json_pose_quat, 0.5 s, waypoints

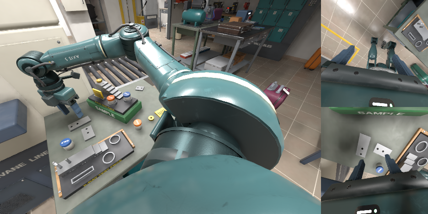R 538 -230 116, 0 0 -100, -98 -18 0, 59. L 307 173 296, 0 0 -100, 0 -100 0, 110. Base. Head -65 43. Camera 64 -75 470, 30 -66 -69, -91 -42 0
{"right": {"position": [0.538, -0.230, 0.116], "rotation": [0.001, 0.770, -0.639, 0.002], "gripper": 0.059}, "left": {"position": [0.307, 0.173, 0.296], "rotation": [0.001, -1.000, -0.001, -0.001], "gripper": 0.110}, "base": [0.000, 0.000, 0.000], "head": [-1.140, 0.757]}

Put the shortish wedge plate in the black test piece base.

{"right": {"position": [0.600, -0.218, 0.060], "rotation": [-0.003, 0.562, -0.827, 0.006]}}
